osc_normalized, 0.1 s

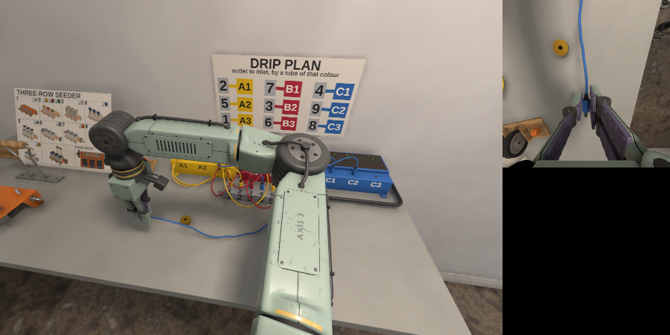R 576 357 93, 0 8 -100, -100 0 0, 11. Base. Head 9 38. Camera 241 14 550, 78 12 -62, 16 -99 0

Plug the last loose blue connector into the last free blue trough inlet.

[0.069, -0.133, 0.071, -0.048, -0.010, 0.191, 0.99, 0.000, 0.000, 0.000, 0.000, 0.000]
